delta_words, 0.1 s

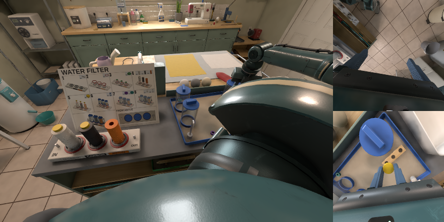R 363 386 520, 5 98 17, 95 1 -31, 29. L -509 196 -163, 0 100 0, -71 0 -71, 110. Base. Head -45 46. Camera 1403, 0 72 70, 100 0 0

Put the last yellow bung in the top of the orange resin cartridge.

R left 44 up 28 near 8 tipaway 0 close 5 L down 1 E500500
